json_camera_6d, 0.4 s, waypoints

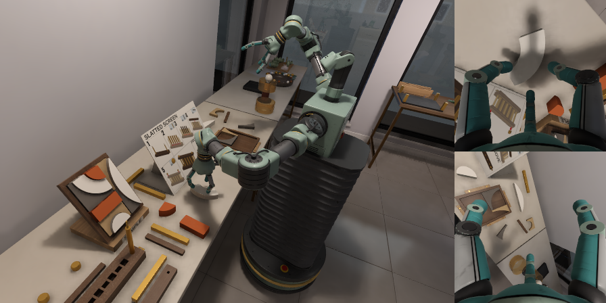R 140 -469 1294, -71 49 51, -20 -83 52, 142, tips 0 -82 147, 71 41 147, -71 41 147. L -108 147 1100, -11 81 57, 63 50 -59, 66, tips 0 41 146, 36 -21 146, -36 -20 146. Base. Camera 827, 11 -81 -57
{"right": {"position": [0.140, -0.469, 1.294], "rotation": [-0.679, -0.262, -0.686, -0.201, -0.832, 0.517], "gripper": 0.142, "thumb": [0.000, -0.082, 0.147], "index": [0.071, 0.041, 0.147], "middle": [-0.071, 0.041, 0.147]}, "left": {"position": [-0.108, 0.147, 1.100], "rotation": [0.766, -0.298, 0.569, 0.633, 0.499, -0.591], "gripper": 0.066, "thumb": [0.000, 0.041, 0.146], "index": [0.036, -0.021, 0.146], "middle": [-0.036, -0.020, 0.146]}, "base": [0.000, 0.000, 0.000]}

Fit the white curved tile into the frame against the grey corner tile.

{"right": {"position": [0.140, -0.469, 1.294], "rotation": [-0.679, -0.262, -0.686, -0.201, -0.832, 0.516], "gripper": 0.142, "thumb": [0.000, -0.082, 0.147], "index": [0.071, 0.041, 0.147], "middle": [-0.071, 0.041, 0.147]}, "left": {"position": [-0.110, 0.165, 1.112], "rotation": [0.767, -0.300, 0.567, 0.633, 0.499, -0.592], "gripper": 0.066, "thumb": [0.000, 0.041, 0.146], "index": [0.036, -0.021, 0.146], "middle": [-0.036, -0.020, 0.146]}, "base": [0.000, 0.000, 0.000]}
